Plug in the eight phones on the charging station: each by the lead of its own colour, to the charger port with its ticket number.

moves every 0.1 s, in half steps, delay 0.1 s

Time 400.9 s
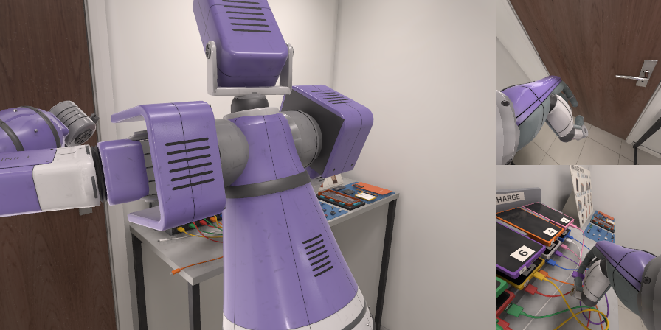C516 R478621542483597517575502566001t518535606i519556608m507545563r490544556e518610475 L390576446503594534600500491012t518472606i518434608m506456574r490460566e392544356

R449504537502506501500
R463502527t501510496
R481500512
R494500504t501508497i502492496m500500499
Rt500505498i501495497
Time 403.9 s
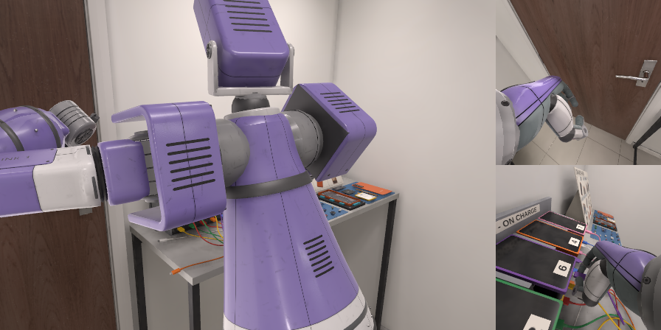C516 R466622553483596522582501557000t516537605i519557607m507545563r490544556e506602481 L390576446503594534600500491012t518472606i518434608m506456574r490460566e392544356

R489500509500506500500
R489502509
hold
hold
hold
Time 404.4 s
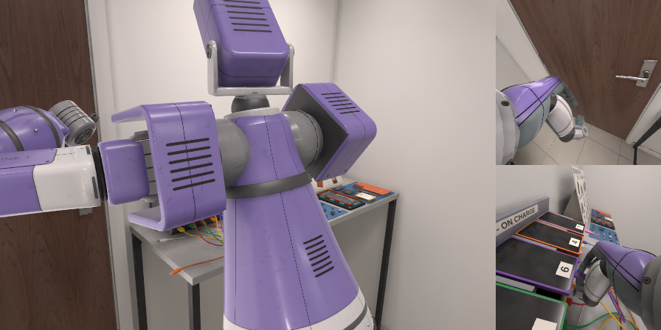C516 R465622554483596523584501555000t515537605i519557607m507545563r490544556e505601481 L390576446503594534600500491012t518472606i518434608m506456574r490460566e392544356

R496498501500492500500t505512494i503486492
R498498499500486500500t502504498i501495498
R503500499500486500500t499500500i500500499
R503500497500488500500t499499500i500501500
Rt499499500i500501499
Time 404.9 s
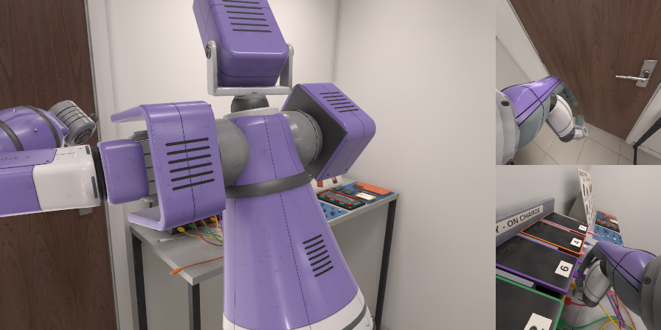C516 R465622553481596522578502562002t516535606i518558608m507545563r490544556e508603480 L390576446503594534600500491012t518472606i518434608m506456574r490460566e392544356

Rt500498501i500502500
Rt500495501i500505499m500500502r500499501
Rt501494501i499506500m500499505r500498505
Rt501497499i499503500m500500506r500499505
R503496499t501498499i499502500m500500506r500499505
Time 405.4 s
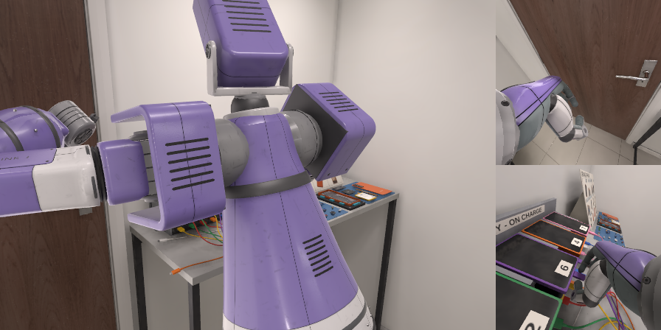C516 R466622553481596521578502563011t516529607i518564607m507544568r490542560e508603480 L390576446503594534600500491012t518472606i518434608m506456574r490460566e392544356

R505478493500498500500t500494500i499507500m500500505r500499505
R504462482500494500500t500489501i499512500m499499504e508500507
R494464462500482500500t499489502i498512500m499499503r500499503
R484476444499470502500t499493500
R474484434501462503500m500500501
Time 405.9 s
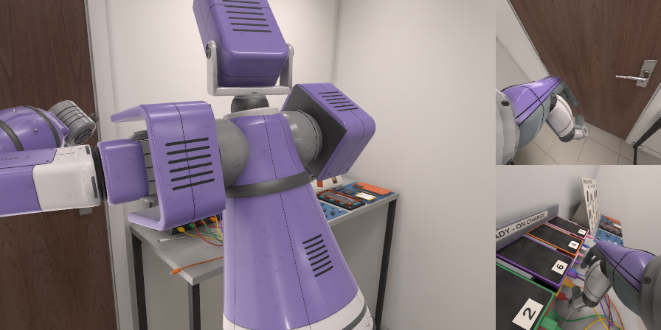C516 R464614543477595518566502575029t515516607i516578607m506543574r490540566e511606479 L390576446503594534600500491012t518472606i518434608m506456574r490460566e392544356

R471490431501462503500t500499499i500501500
R465498429499462502500
R455508427499462504500
R445524426501466504500e510516465
R435536425499470504500e505512466
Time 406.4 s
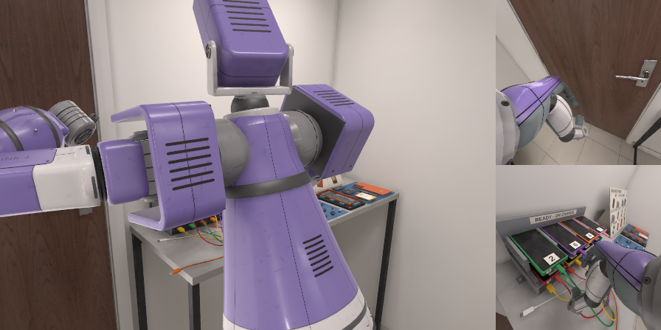C516 R453615526470595511540502592030t516516607i516578607m506543574r490540566e514611470 L390576446503594534600500491012t518472606i518434608m506456574r490460566e392544356

R429542429499472504500e503508480
R431548436499474504500e505504491
R440564460499476502500e506504496
R445574487499478502500e509498511
R454576516499482502500e513490547
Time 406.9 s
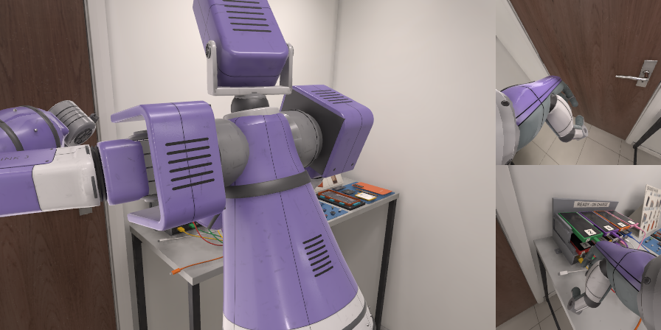C516 R435631512467594502517504598030t516516607i516578607m506543574r490540566e515612467 L390576446503594534600500491012t518472606i518434608m506456574r490460566e392544356

R462564538499484502500e514478570
R469550540499484502500e509476565
R476528532499486502500e501480539
R488512517e499490516
hold
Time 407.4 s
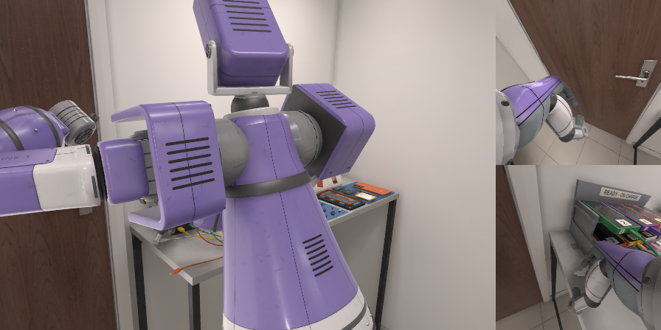C516 R427642519466594498505504600030t516516607i516578607m506543574r490540566e516607480 L390576446503594534600500491012t518472606i518434608m506456574r490460566e392543356

hold
hold
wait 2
R496512505502494501500
R493524508502490501500
R501526503500490500500
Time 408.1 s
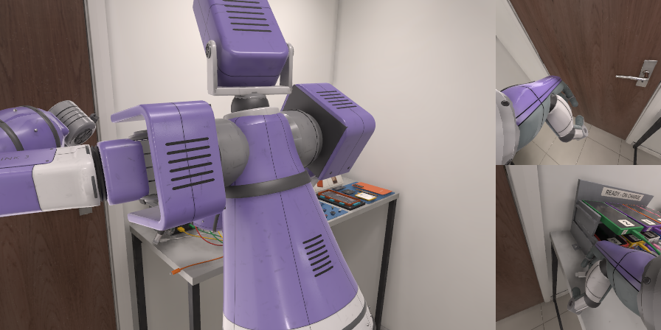C516 R427644520466594498502503600030t516516607i516578607m506543574r490540566e517607480 L390576446503594534600500491012t518472606i518434608m506456574r490460566e392544356

R511520493500490500500
R521512482500488500500
R527504476500484500500
R532500475500480500500
R536500476500478500500
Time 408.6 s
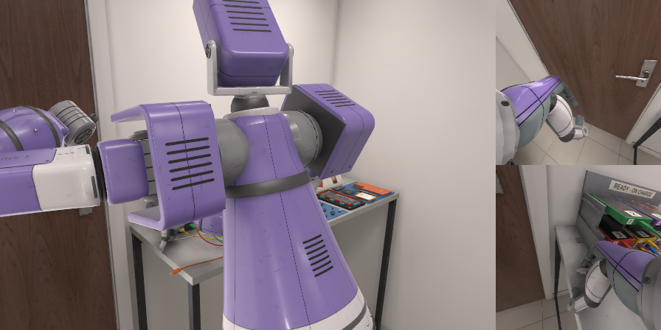C516 R432647515467594493487503599030t516516607i516578607m506543574r490540566e526609480 L390576446503594534600500491012t518472606i518434608m506456574r490460566e392544356

R537500479500476500500
R536500481500474500500
R536502481500474500500
R534500482500476500500e552490520
R526500486498480499500
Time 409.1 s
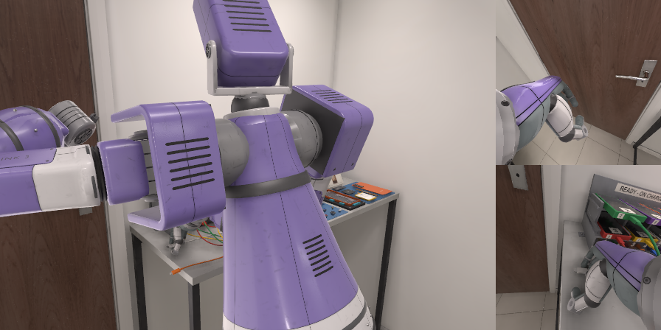C516 R441647510469594487467502594030t516516607i516578607m506543574r490540566e541609483 L390576446503594534600500491012t518472606i518434608m506456574r490460566e392544356

R520500492498486499500
R510500495
R503500499500498500500
hold
hold
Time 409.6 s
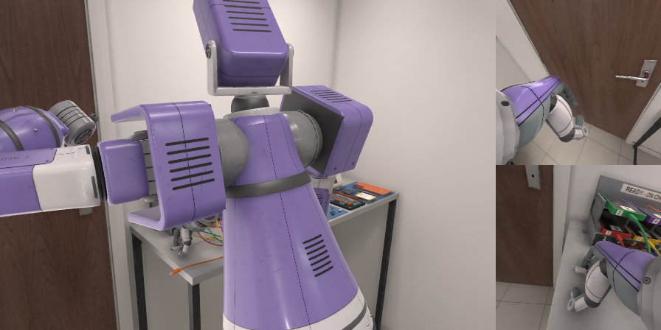C516 R445647508470594484459503591030t516516607i516578607m506543574r490540566e545608485 L390576446503594534600500491012t518472606i518434608m506456574r490460566e392544356

hold
R501492503500492500500t500502500i500497500
R502484507500482500500t501508499i501492500
R502480511501476498500t502512499i502488500
R503480516503472497500t502511500i502489500
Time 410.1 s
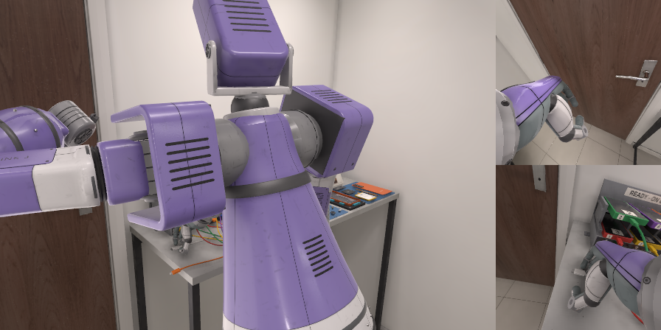C516 R445644510474594480447503585016t517525606i517569608m506543574r490540566e546605489 L390576446503594534600500491012t518472606i518434608m506456574r490460566e392544356

R504488520506470496500t500499500i500499499
R505494523506470494500t500503498i500495497m500500498r500500498
R505498523506474494500t500496500i500498500m501500500r500500501
R504500520506480496500t500502500m500500501r500500501
R502502513506486496500i500501501m500500501
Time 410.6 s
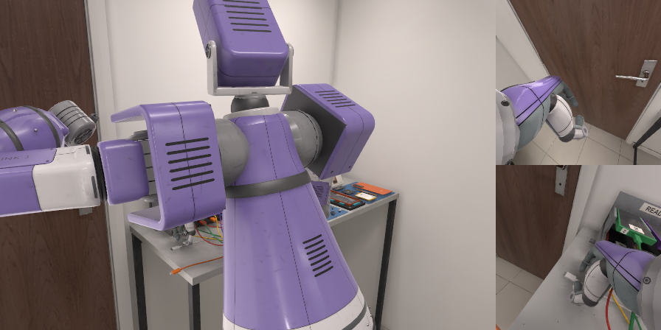C516 R447643515482596480430502571013t517526606i518564607m506543574r490540566e548599497 L390576446503594534600500491012t518472606i518434608m506456574r490460566e392544356

R501500509503490497500t501508498i501494498m500500498r500500498
Rt501501500i500499500m500501500r499500500
Rt500503499i500497499m500501500r500500499
Rt500499501i499503501m500500501r500500501
hold
R498500499500502500500t500499501
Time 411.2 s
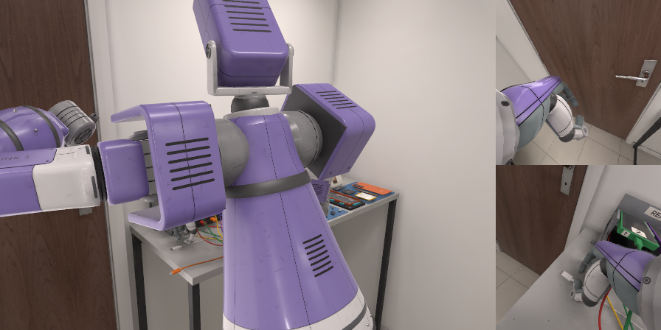C516 R447643516485597481427502568008t518530606i518564607m506544574r490540566e548597498 L390576446503594534600500491012t518472606i518434608m506456574r490460566e392544356

R494504494502510501500
R489508488502520501500i500500501
R488512485500524500500
R487514487500522500500
R491518490500516500500
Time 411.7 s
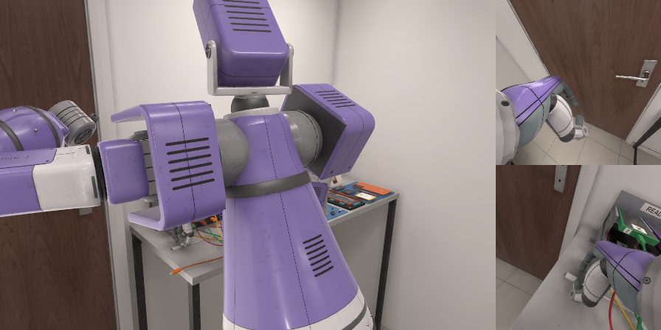C516 R444645513482597484439501579009t518530606i518564608m506544574r490540566e544602493 L390576446503594534600500491012t518472606i518434608m506456574r490460566e392544356

R494522494
R499514497501502498500
R501504498
R501504498500500500500
hold
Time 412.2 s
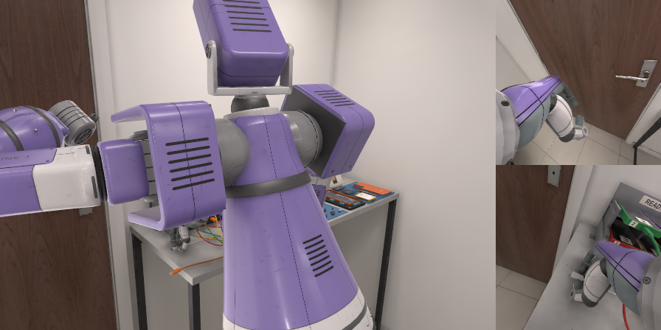C516 R444648513481597485441501581009t518530606i518564608m506544574r490540566e543604491 L390576446503594534600500491012t518472606i518434608m506456574r490460566e392544356

hold
Rt500503500i500497500
Rt500505500i500495500
hold
Ri501495500
Ri501495500
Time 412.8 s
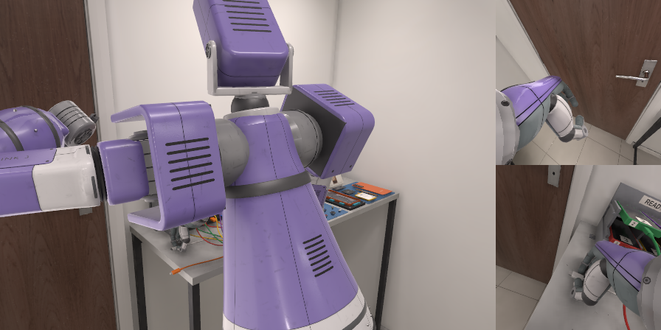C516 R444648513481597485442501581002t518534606i518560608m506543574r490540566e543604491 L390576446503594534600500491012t518472606i518434608m506456574r490460566e392544356

Rt500499500i500500501
Rt500500499i500499499r500500499
Rt500503498i500496498m500500497r500500497
Rt501506497i501494497
Rm500500497r500500497
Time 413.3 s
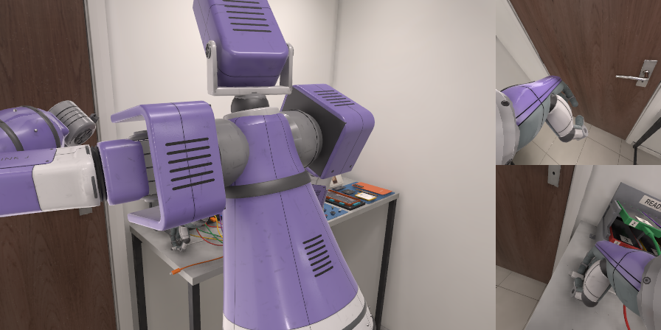C516 R444648513481597485441501581001t518534605i518558607m506544571r490540563e543604491 L390576446503594534600500491012t518472606i518434608m506456574r490460566e392544356

Rt500507497i501493497m500500497r500500497
Rm500500497
Rt500507497m500500497r500500497
R503500499m500500497
R506486494500494500500m500500497r500501497
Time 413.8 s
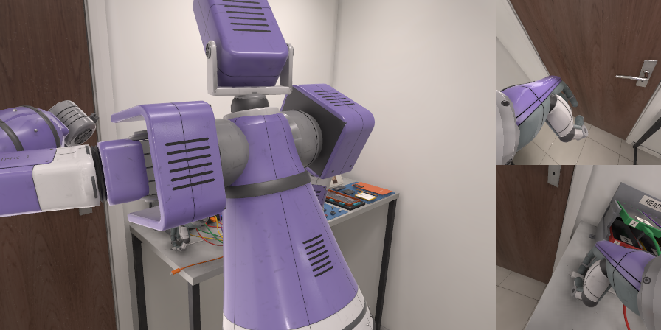C516 R444648513481597485441501581001t518535606i518558607m507544567r490540560e543604491 L390576446503594534600500491012t518472606i518434608m506456574r490460566e392544356

R514472490500484500500t500506497i501494497m500500497e520482522
R522474484500474500500t501503499i501496498m500500497r500501498e531474528
R528488480498468499500m500501498r500501499
R529498476498464499500m500501500
R529498476500464500500t500504498r500501500
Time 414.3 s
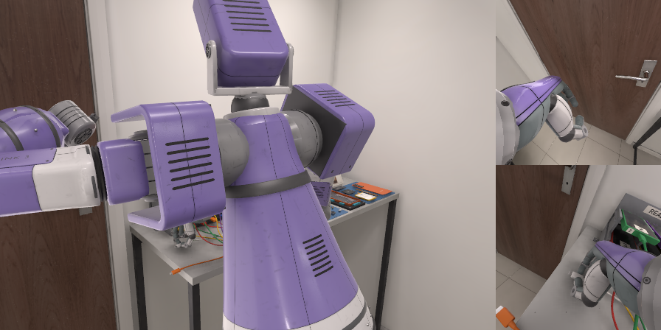C516 R449644508485597482426501567002t518534606i519558608m507544563r490542557e551598496 L390576446503594534600500491012t518472606i518434608m506456574r490460566e392543356

R531498479500462500500t499503499i500497499
R532500479498462499500t500503499m500500501r500500501
R531500483498462499500i500496498
R531500485500462500500i501497498
R532500488500464500500i501496498
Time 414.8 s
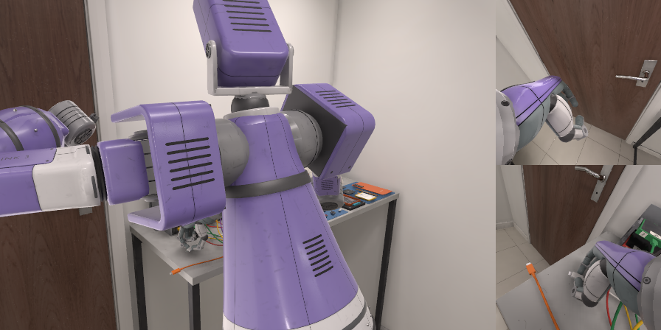C516 R458643503492597478407501538002t518534606i518558608m507545565r490542557e559590502 L390576446503594534600500491012t518472606i518434608m506456574r490460566e392543356

R534500488498464499500m500500499r500500499
R531498490498464499500
R531500490500462500500t500504498r500501499
R532500492500462500500t500503499i500497498
R532502492498464499500
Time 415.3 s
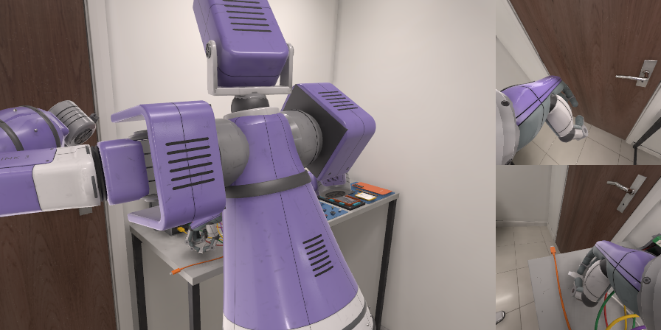C516 R467643499501597477400501504002t518534606i519557608m507545564r490543556e564584505 L390576446503594534600500491012t518472606i518434608m506456574r490460566e392543356

R532502492498464499500m500500501r500499501
R534502493500462500500
R532502494500462500500
R530502493500464500500
R531502496500462500500
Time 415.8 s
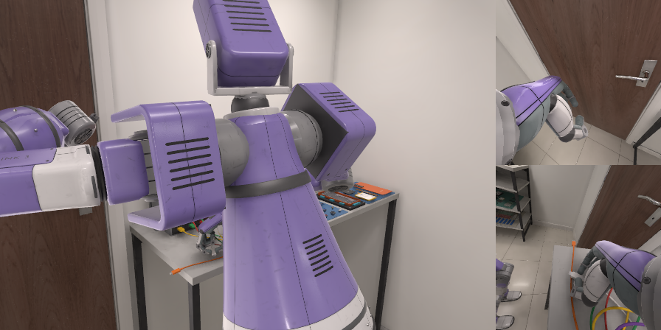C516 R476644497508597478405501470002t518534606i518557608m507545565r490542557e565581507 L390576446503594534600500491012t518472606i518434608m506456574r490460566e392544356

R533502497500462500500
R533504497498464499500
R531506496498466499500
R533508490500470500500e498494506
R534512486501476498500
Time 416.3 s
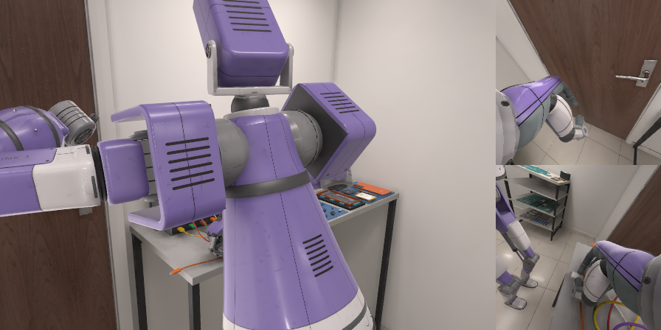C516 R486645496515597482422501438002t518534606i518557608m507545565r490542557e565580508 L390577446503594534600500491012t518472606i518434608m506456574r490460566e392544356

R529514483
R523516483500500500500
R513510487
R504504495
hold
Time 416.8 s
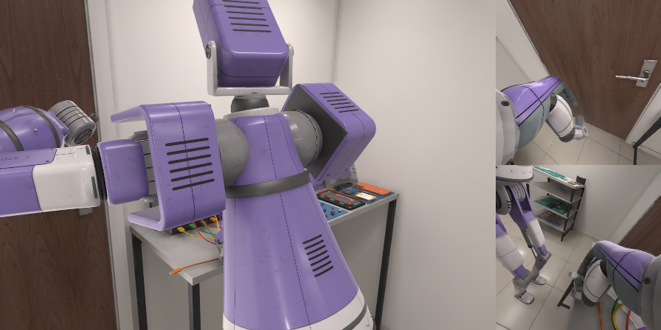C516 R491648492516597483424501435002t518534606i518557608m507545565r490542557e568579507 L390576446503594534600500491012t518472606i518434608m506456574r490460566e392544356

hold
Rt500502499i500498499
Rt500501500i500499500
Rt500499500i500501500
Rt500498500i500501500
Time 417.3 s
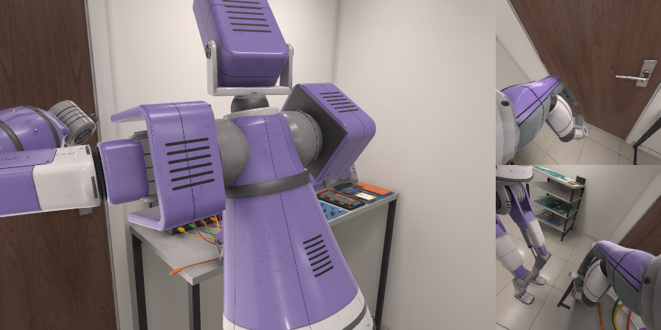C516 R491648492516597483424501435002t518534606i518558608m507545565r490542557e568579507 L390576446503594534600500491012t518472606i518434608m506456574r490460566e392544356

Rt500498500i500502500
Rt500497500i500503500
Rt500499500m500500501r500500501
Ri500502500m500499505r500499504
Rm500500506r500499505
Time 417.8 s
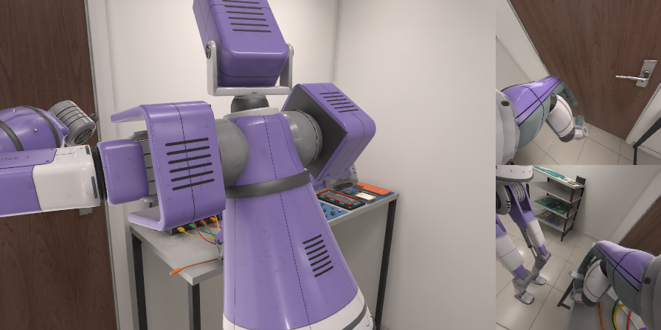C516 R491648492516597483424501435007t518531606i518561608m507544566r490542559e568579507 L390576446503594534600500491012t518472606i518434608m506456574r490460566e392544356

R501506498500502500500m500500506r500499506
R503510499500504500500m500500505r500499505
hold
hold
hold
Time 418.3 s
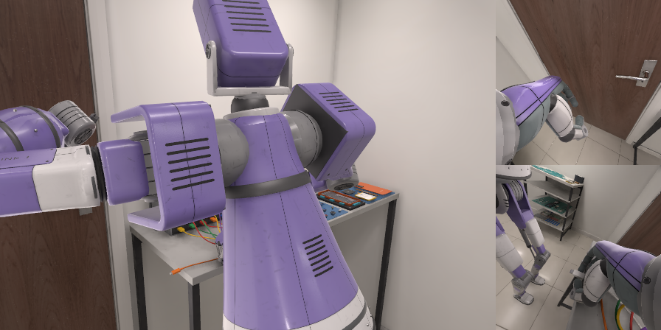C516 R491649492516597482423501436007t518531606i518562608m507544574r490540566e568580506 L390576446503594534600500491012t518472606i518434608m506456574r490460566e392544356

Rt500505500i500495500
hold
Ri501495500
Rt500499500i500498499
Rt500503497i501495496m500500499r500500499
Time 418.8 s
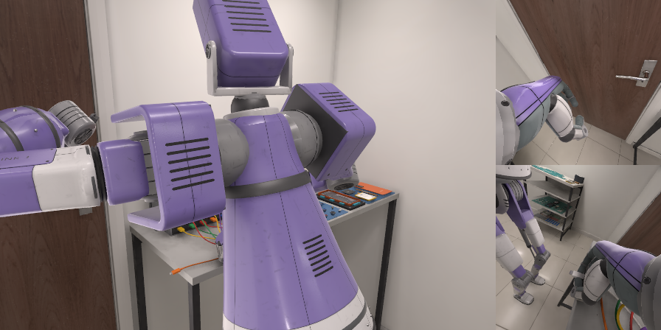C516 R491649492516597482423501436002t518534607i519558609m507544574r490540566e568580506 L390576446503594534600500491012t518472606i518434608m506456574r490460566e392544356

Rt501507495i502492494m500500497r500500497
Rt501509495i502491495
Rt501509496m500500497r500500497
Rm500500497r500500497
Rm500500497
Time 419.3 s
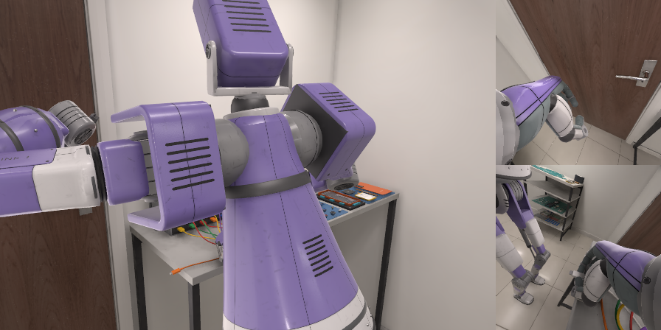C516 R491649492516597482423501436000t518535605i519557607m507544570r490540562e568580506 L390576446503594534600500491012t518472606i518434608m506456574r490460566e392544356

Ri501491496m500500497r500500497
R501492496500504500500
R506476494500512500500m500500497r500501497
R512470496500522500500
R515474499500530500500m500500497r500501498
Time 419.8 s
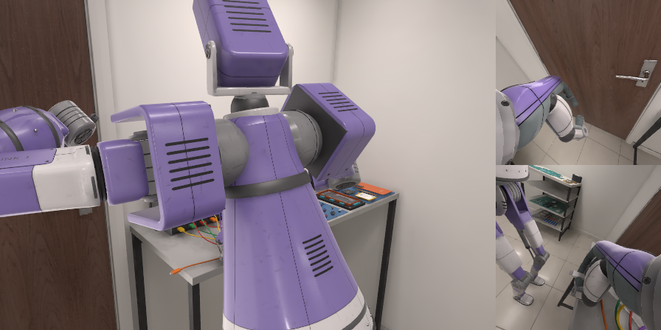C516 R492646491515597481419501441000t518535605i519557608m507544566r490541558e572577506 L390576446503594534600500491012t518472606i518434608m506456574r490460566e392544356

R516482501500534500500
R518486502500536500500
R518486504500536500500m500501499r500502499
R518488508500536500500
R519488513500536500500
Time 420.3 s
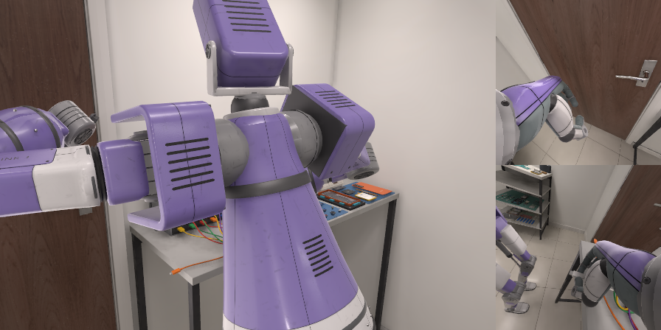C516 R496641492508597478405502470000t518535605i519557608m507544563r490543556e584567503 L390576446503594534600500491012t518472606i518434608m506456574r490460566e392544356

R518490517500536500500
R518490521499536502500
R517488523499536502500
R519488526500536500500
R518490527501536498500
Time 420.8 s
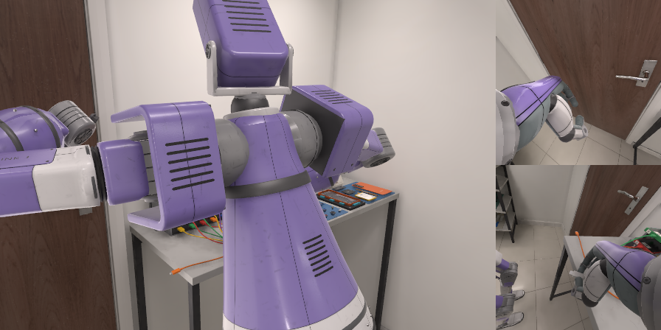C516 R501638498499597476400501507000t517535605i519557608m507545563r490543556e591557501 L390576446503594534600500491012t518472606i518434608m506456574r490460566e392544356

R517490529500538500500
R517490529500538500500
R519488532500536500500
R517490531500536500500
R515490531500538500500
